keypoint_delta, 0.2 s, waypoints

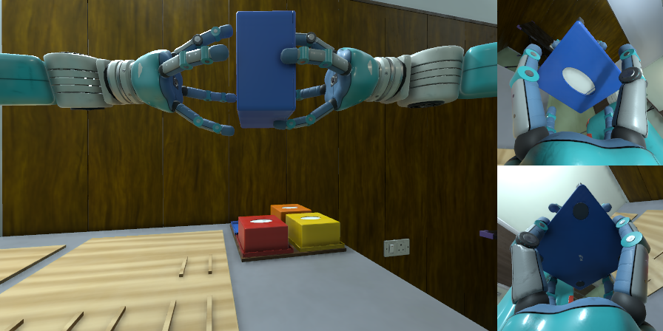R 50 -125 284, -100 0 1, 0 100 1, 110, tips 0 -61 125, 63 0 124, 0 63 125, -64 0 124. L -33 -124 284, 100 -2 0, -2 -100 -1, 126, tips 0 73 123, 73 0 123, 0 -73 123, -73 0 123. Base. Head 0 0. Camera 245, 0 0 100, 100 0 0

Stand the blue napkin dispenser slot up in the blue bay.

R500500499501513501500485501t500536498i439502490m500441490r562502490 L520501499500498501502498503t500501500i500500500m500499500r500500500 B500500500 E502503
